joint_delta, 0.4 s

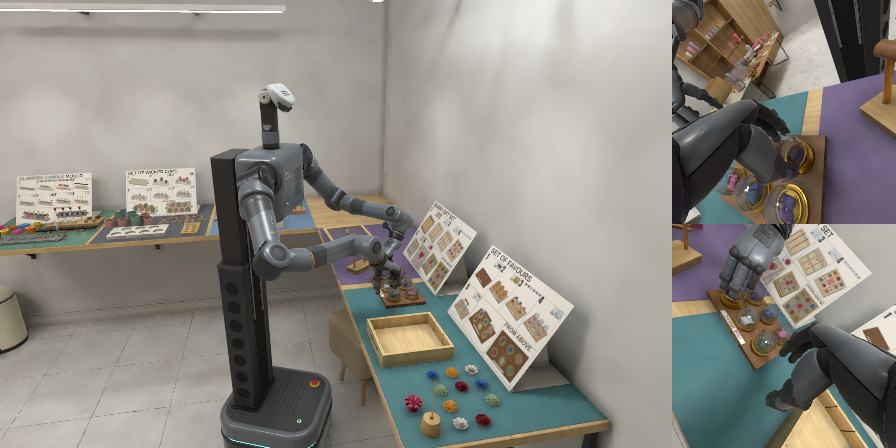R joints 26 52 -55 116 42 -50 14, 497 -83 110, -1 -2 -100, 64 76 -2, 59, tips 16 9 124, 27 84 125, 6 84 125, -13 40 67. L joints 21 35 -31 96 77 -91 -82, 458 142 69, 0 0 -100, 49 87 0, 43, tips 16 -18 123, 26 -77 124, 6 -77 124, -14 -43 56. Torso joints 789. Base. Camera 652 -1449 871, -23 91 -35, 97 24 -1

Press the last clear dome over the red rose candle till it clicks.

R500500500500500500500501t500500500i500500500m500501500r500500499 L498496494487495509489485t502477495i499512498m500511498r500500500 B500500500
